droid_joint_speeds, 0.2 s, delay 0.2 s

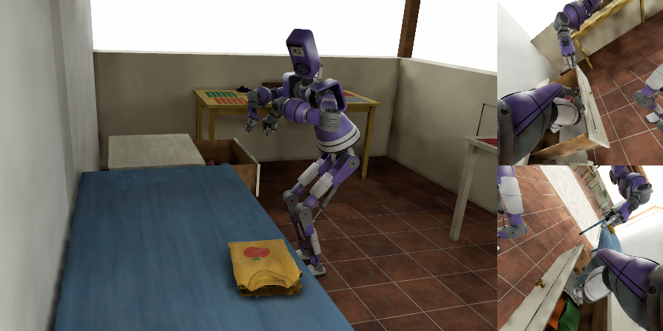R joints 25 73 -3 137 -92 57 124, 373 -197 885, 37 1 -93, -1 100 1, 0, tips 15 42 124, 22 51 126, 4 50 125, -13 51 121. L joints 97 73 -67 136 98 -60 -21, 353 142 933, 0 1 -100, -18 98 1, 0, tips 33 -78 94, 29 -110 121, 6 -40 64, -10 -38 59. Torso joints 379. Base. Camera 1126 2321 1560, -27 -91 -32, -96 27 5

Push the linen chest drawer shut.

[-0.82, -0.24, 0.35, -0.10, -0.18, -0.19, -0.44, 1.00, 0.000, 0.000, 0.000, 0.000, 0.000, 0.000, 0.000, 0.000, 0.000, 0.000, 0.000, 0.000, 0.00, 0.00, 0.00, 0.00, 0.00, 0.00, 0.00, 1.00, 0.000, 0.000, 0.000, 0.000, 0.000, 0.000, 0.000, 0.000, 0.000, 0.000, 0.000, 0.000, 0.000, 0.000, 0.000, 0.00]
